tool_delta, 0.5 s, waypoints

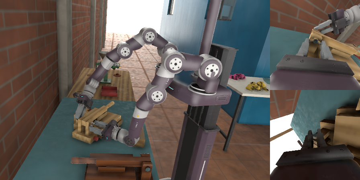R -261 572 997, -21 71 -67, 27 70 66, 17. L -160 588 948, -92 0 39, 38 -22 90, 40. Base. Camera 683, 4 35 94, 99 -10 0

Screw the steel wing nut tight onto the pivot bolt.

R500500500500500500483 L502505500500500422515 B500500500
